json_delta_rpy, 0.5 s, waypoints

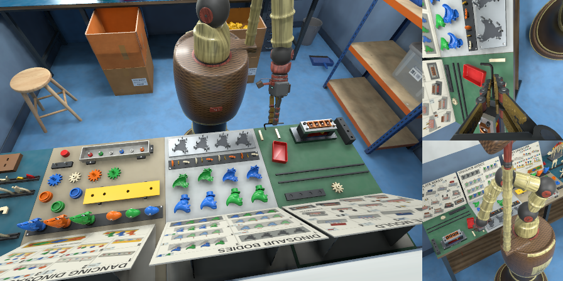R 324 246 83, 47 -2 -88, -88 3 -47, 5. Base. Camera 877 -134 800, -56 10 -83, 14 99 2

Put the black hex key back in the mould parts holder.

{"arm": {"position": {"x": -1.3, "y": -5.3, "z": -44.7}, "rotation": {"roll": 0.3, "pitch": -2.0, "yaw": 1.2}, "grip": 0.00}, "base": {"forward": 0.0, "left": 0.1, "turn_left": 0.0}}
